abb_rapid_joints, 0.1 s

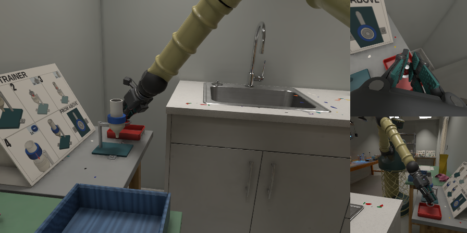R joints 128 26 3 89 17 11 142, 972 -469 95, 75 -9 -65, -12 -99 0, 11. Torso joints 581. Camera 215 171 404, 59 -74 -31, -77 -63 4
MoveAbsJ [128.2,26.3,3.3,88.7,16.5,11.3,141.8], vmax, fine, tool0;
g_MoveTo 11.4;
Set_torso [580.7];

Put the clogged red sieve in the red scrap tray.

MoveAbsJ [127.8,26.5,3.5,88.5,16.5,11.4,141.7], vmax, fine, tool0;
g_MoveTo 0.0;
